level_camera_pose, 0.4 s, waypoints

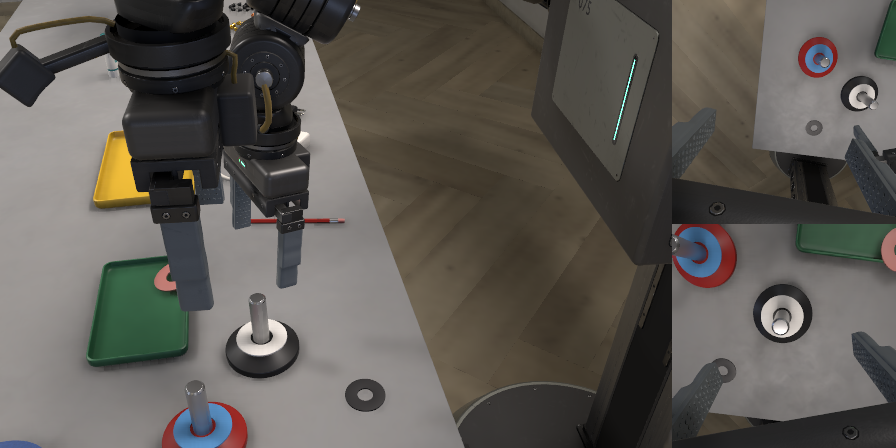R -87 446 578, -9 99 -5, -49 0 87, 110. L -98 279 373, 0 100 0, -8 0 100, 110. Camera 603, -1 59 81, 100 2 0
R478612394491599495451500587110 L476570343500600500492500600110

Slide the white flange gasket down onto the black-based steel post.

R478611395491599495451500587110 L475570343
